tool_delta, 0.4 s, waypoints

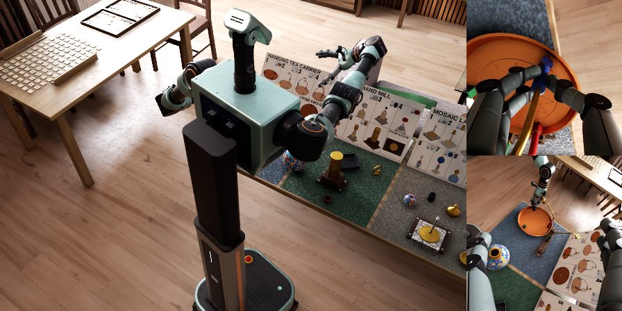R 319 1039 1463, -80 55 24, 6 -34 94, 126, tips 0 -75 146, 12 74 147, -12 74 147. L -139 1484 1583, 14 99 -4, -61 12 78, 1, tips 0 9 144, 12 -12 147, -12 -6 145. Base. Camera 1546, -3 73 69, 100 5 0

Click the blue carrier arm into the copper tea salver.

R497504501500500500500t500500500i500500500m500500500 L499499493501500499499t500481491i500519492m500512495 B500500500
